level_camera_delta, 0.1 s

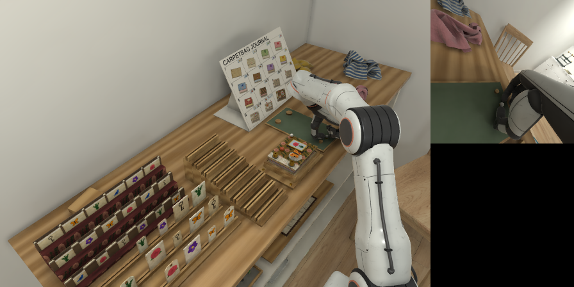R 402 826 987, 0 100 0, 100 0 10, 6, tips 24 47 154, 25 87 156, 9 62 105, -14 57 94, -30 56 84. Base. Camera 1634, -2 65 76, 100 3 0

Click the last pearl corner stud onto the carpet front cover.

R500500500500500500499t500502500i500500500m500501499r500500500l500500499 B500500500
